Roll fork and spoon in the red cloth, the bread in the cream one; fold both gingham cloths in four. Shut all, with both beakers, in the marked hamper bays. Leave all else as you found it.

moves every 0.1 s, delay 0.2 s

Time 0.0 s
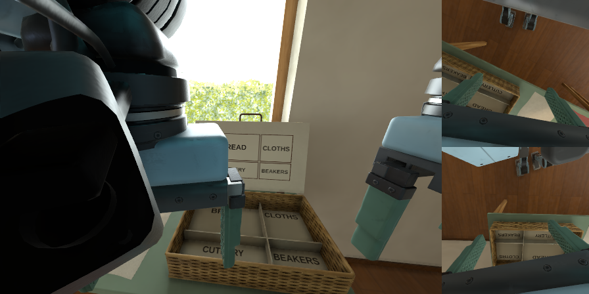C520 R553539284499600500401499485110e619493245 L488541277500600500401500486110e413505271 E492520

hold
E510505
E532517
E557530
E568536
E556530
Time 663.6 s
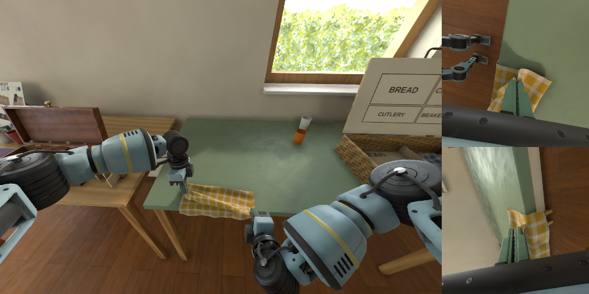C539 R529629320499546589497589454002e591565296 L466629339504598482505518598001e406563300 E503539

hold
hold
R500501499501500500500e501505498 L500501501498500500500
R500502499503500500500e502510497 L500503503497499500500
R501503499505500500500e502514496 L501504504496499500500
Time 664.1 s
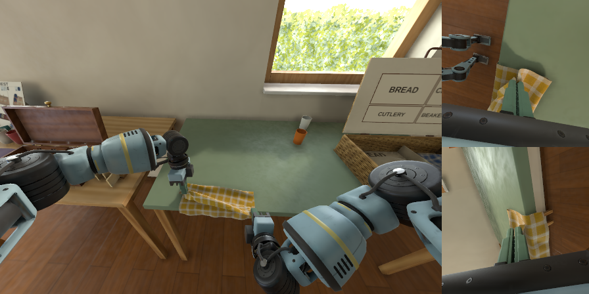C539 R529629320499545589498589455002e591565296 L466629339504598481505518598001e406563300 E503539

R501504498505500499500e501516496 L501505505494500501500
R500504498506500499500e500516496 L501504506494500501500
R500505498506500500500e499516495 L501505504494500501500
R500504498507500500500e500515495 L501506500494500500500
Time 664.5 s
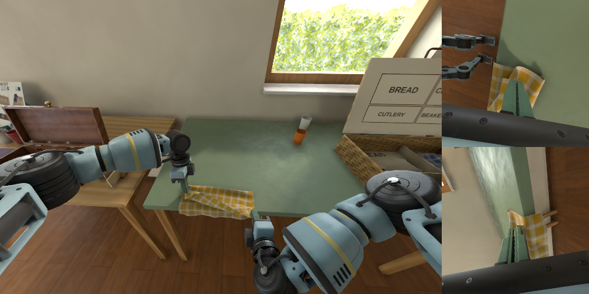C539 R529631320500540592498592460002e592570294 L467631341504597474505526597001e410564302 E503539

R500504497507500499500e500515495 L501507496495500500500
R501504497507500499500e500516495 L500505494
R501504498507500500500e500515495 L500503492
R501504498507500500500e500515494 L499502492502500500500
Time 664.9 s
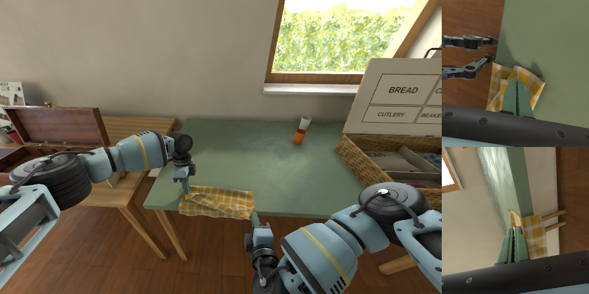C539 R529633319500530595499595470002e592578292 L467634341504594467504533594001e415567303 E503539

R500503498507500499500e499514494 L499500493
R500503498506500499500 L499500493502500500500
R500503498505500500500e501511494 L500501495502500500500
Re503507495 L500501497
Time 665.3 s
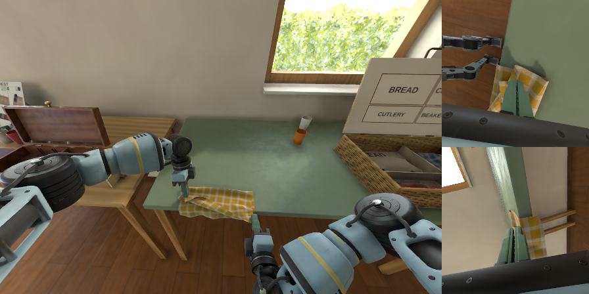C539 R529634318500521598499598479002e592584290 L467634338504595469504531595001e411567302 E503539

hold
L500500500
hold
hold
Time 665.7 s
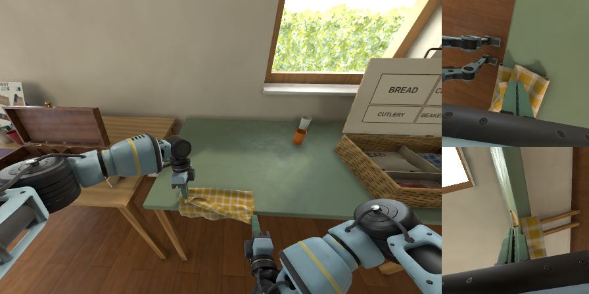C539 R529635318500518598499598482002e592587288 L467635337504596471504529596001e409567301 E503539

hold
hold
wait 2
L500498499502500500500
L499496498505500500500
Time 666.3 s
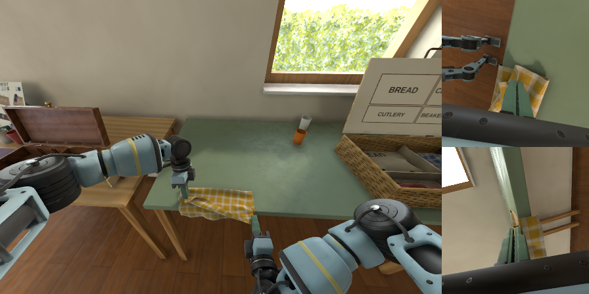C539 R529635318500518598499598482002e592587288 L467634337504595470504529595001e410567301 E503539

L499494497509500499500
L500493496511500499500
L500493496512501499500e483490494
L499494496512501500500
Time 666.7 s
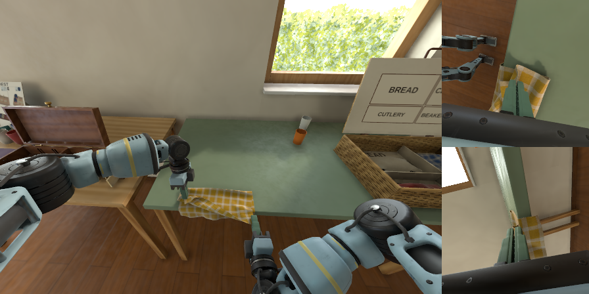C539 R529635318500518598499598482002e592587288 L467633336504597478504522597001e406565300 E503539

L499496495513500500500
L499498494514500499500
L499499494515500499500
L500499494515500499500
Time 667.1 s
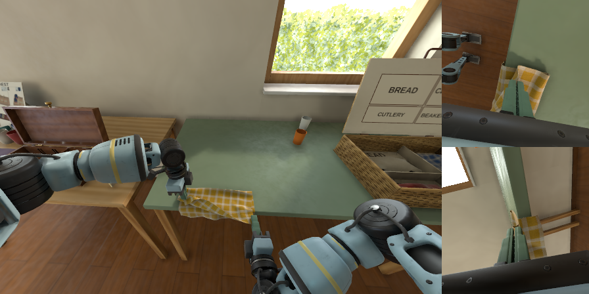C539 R529635318500518598499598482002e592587288 L467631334504600496505504600001e399562297 E503539

L500498494515500499500
L499498494515500499500
L499500494516500499500
L500502494516500500500
